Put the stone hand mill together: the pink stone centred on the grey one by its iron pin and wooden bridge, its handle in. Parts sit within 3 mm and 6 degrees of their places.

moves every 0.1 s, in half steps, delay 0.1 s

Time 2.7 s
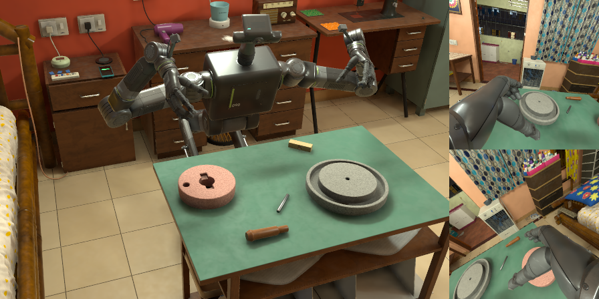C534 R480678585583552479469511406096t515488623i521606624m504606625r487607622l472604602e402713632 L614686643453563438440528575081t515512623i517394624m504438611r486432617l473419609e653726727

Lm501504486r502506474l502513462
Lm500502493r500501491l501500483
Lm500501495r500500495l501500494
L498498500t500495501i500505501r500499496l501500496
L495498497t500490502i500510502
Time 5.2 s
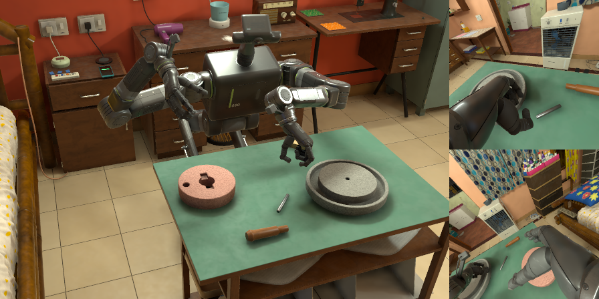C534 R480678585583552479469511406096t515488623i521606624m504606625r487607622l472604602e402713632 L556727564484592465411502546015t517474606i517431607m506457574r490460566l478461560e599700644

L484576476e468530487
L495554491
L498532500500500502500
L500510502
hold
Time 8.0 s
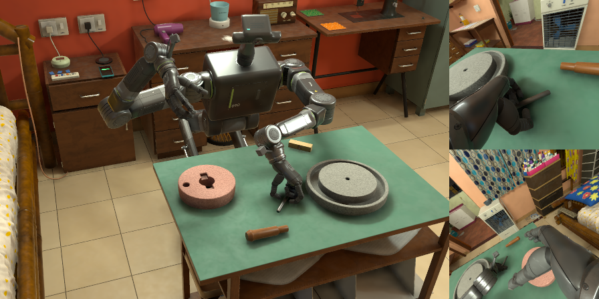C534 R480678585583552479469511406096t515488623i521606624m504606625r487607622l472604602e403713632 L551754556485593468410500543015t517474606i517431607m506457574r490460566l478461560e590712641

Lt500495501i500504501
Li500505500
Li500505500
Lt500498500i501505500
Li501505500
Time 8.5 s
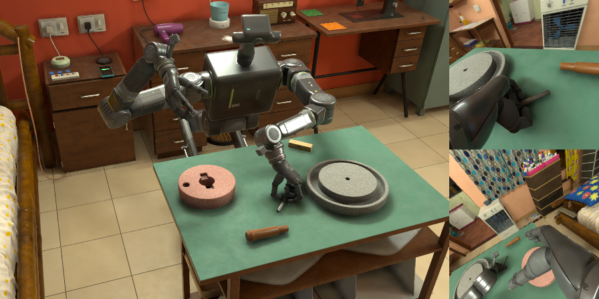C534 R480678585583552479469511406096t515488623i521606624m504606625r487607622l472604602e403713632 L551754556484593468410500543009t518470607i518436608m506457574r490460566l478461560e590712641

Lt500498500i501505500
Lt500497500i501505500
Lt500496500i499500500
Lt499496500
Lt500497498i501505497r500500499
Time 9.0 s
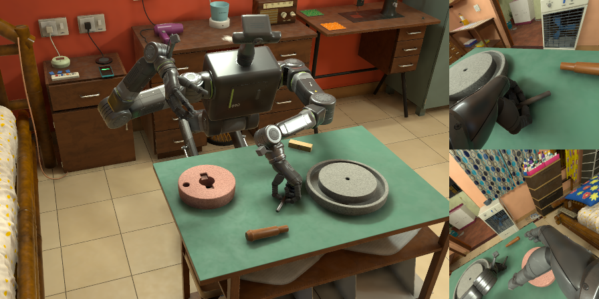C534 R480678585583552479469511406096t515488623i521606624m504606625r487607622l472604602e403713632 L551754556485593468410500543003t518467606i519442608m506457574r490460566l478461560e590712641

Lt501488493i503514492m500500497r500500497l501500498
Lt503480487i505521486
Lm500500497r500500497l501500497
Lt501484491i503515491m500500497r500500497
Lt502482489i504517488m500500497r500500497l501500497
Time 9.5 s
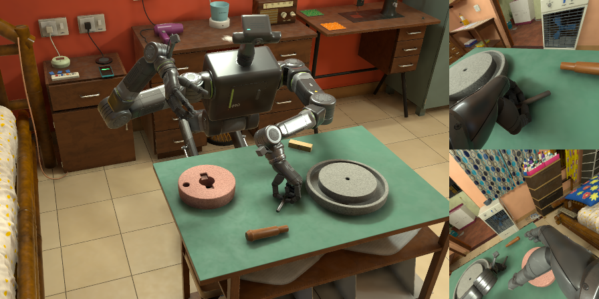C534 R480678584583552479469511406096t515488623i521606624m504606625r487607622l472604602e403713632 L551755556485593468410500543000t518465605i519444607m506457571r490460563l479461558e590712641

Lt502480487i504519486m500500497r500500497
Lt503479486i505520485m500500497r500500497l500500498
Lm500500497l500500498
L502496502m500500497r499499498l500500498
L502484502r499499498l500499498
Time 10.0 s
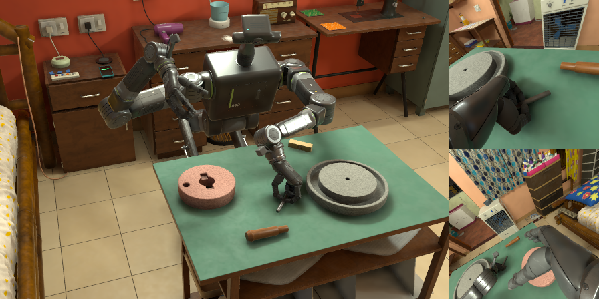C534 R480678585583552479469511406096t515488623i521606624m504606625r487607622l472604602e403713632 L551754556485593468410500543000t518464605i519444607m506457566r491460559l479461554e590712641

L502468502t502481488i504519486m500499498e498480502
L507438505t502485491i504516489m500499498r500499498l500499498e500464502
L513412506500502498500t501490494i503512493m500499498r500499498e503452506
L528392510504514487500m500499498l500499499e509440509
L540386512508526474500t501487492i503514491m500499499r500498499e516432514
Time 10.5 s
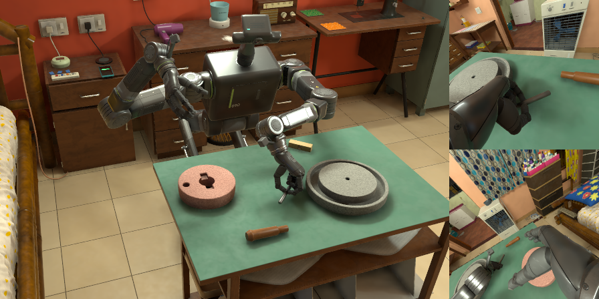C534 R480678585583552479469511406096t515488623i521606624m504606625r487607622l472604602e402713632 L553743556485594468410501544000t518464606i519444607m506455563r490459556l478459551e591705641

L551396515513536464500t502485490i504516489l500499500
L555416516513540455500t502482489i504518487m500500501
L557432518515540451500t503480487i505519485
L555448518517538451500t503479486i505520484
L555458518519538451500t503477485i505523483r500500501
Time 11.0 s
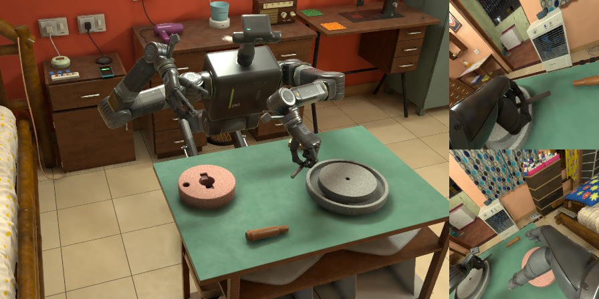C534 R480678585583552479469511406096t515488623i521606624m504606625r487607622l472604602e402713632 L566720560509597479431521569000t518465605i519444607m506455562r490457555l478458551e598690646

L555470518519536451500e528470522
L555476518519536449500e528468524
L556482520520534446500
L556490520522530446500
L555494518522528448500
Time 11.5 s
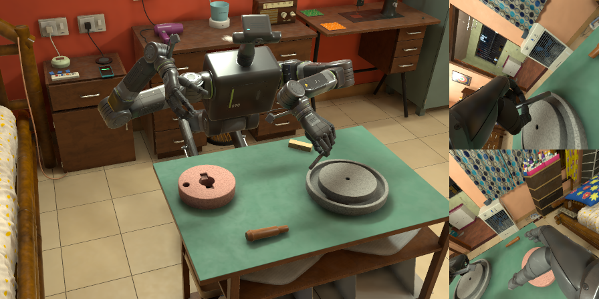C534 R480678585583552479469511406096t515488623i521606624m504606625r487607622l472604602e402713632 L582712564548587487470530591000t518465606i519445608m506455562r490457556l478458551e605682652

L553500518522528448500
L556506520524526446500e523486521
L556516520524524444500e521488519
L553522518522520446500e518496513
L549532517521516454500e518504509
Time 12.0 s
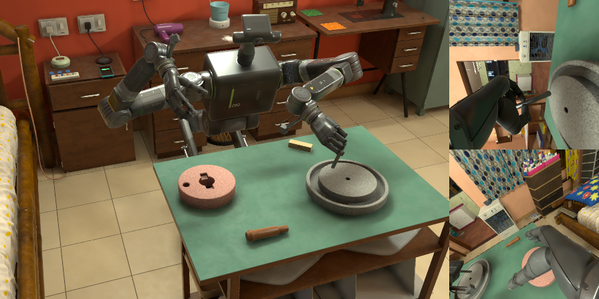C534 R480678585583552479469511406096t515488623i521606624m504606625r487607622l472604602e402713632 L597712569581557487505515599000t518465606i519445608m506455562r490457556l478458551e612678658

L541536514517512465500e513504506
L526532510509506480500e510512500
L511526506e503512495
L505516503
L502502502500500500500
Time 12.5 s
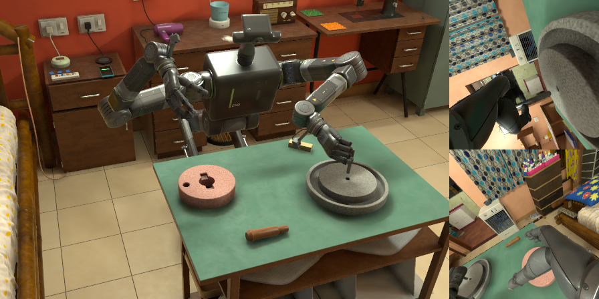C534 R480678585583552479469511406096t515488623i521606624m504606625r487607622l472604602e402713632 L606720571592536485516500599000t518465606i519445608m506455562r490457556l478458551e616680660

hold
hold
L500504500498500498500
L498512498495500497500
L498516498495500497500
L498514500497500496500
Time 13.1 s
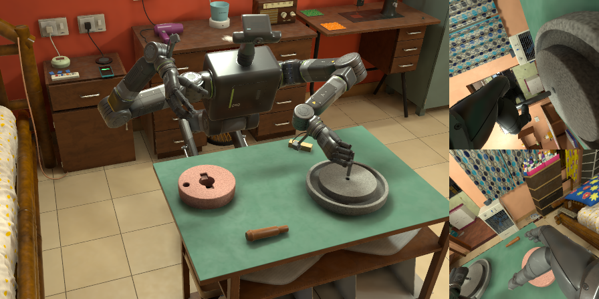C534 R480678585583552479469511406096t515488623i521606624m504606625r487607622l472604602e402713632 L606722571593534485516501599000t518465606i519445608m506455562r490457556l478458551e615681659

L500514502
L501512504
hold
hold
L502498502
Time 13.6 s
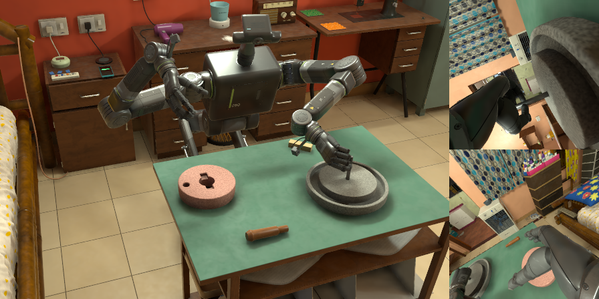C534 R480678585583552479469511406096t515488623i521606624m504606625r487607622l472604602e402713632 L606726571593533484516502599000t518465606i519445608m506455562r490457556l478458551e615683658

hold
L500500502
L500508502
L502518502500500502500
L502526502
L502524502
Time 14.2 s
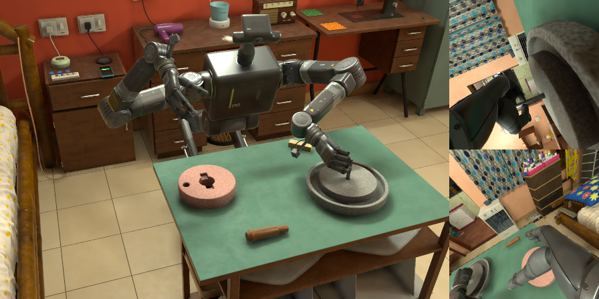C534 R480678585583552479469511406096t515488623i521606624m504606625r487607622l472604602e402713632 L606728570593533484516501599000t518465606i519445608m506455562r490457556l478458551e615684657

L500514502
hold
hold
Lt502482489i504518487
Lt501493497i501507496
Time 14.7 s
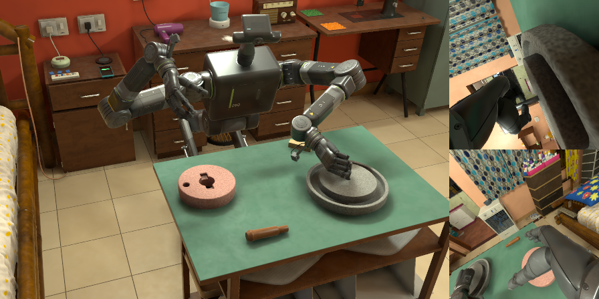C534 R480678585583552479469511406096t515488623i521606624m504606625r487607622l472604602e402713632 L606732570593533484516501599000t518465606i519445608m506455562r490457556l478458551e615686656

Lt500501500i500499500
Lt500501500
Lt500502500i500498500
Lt500502500i500498500
Lt500506501i499493499m500501502r500501501l500501501
Lt499510501i498488499m500501505r500500503
Lt499508499i499490499m500500506r500501504l501502505
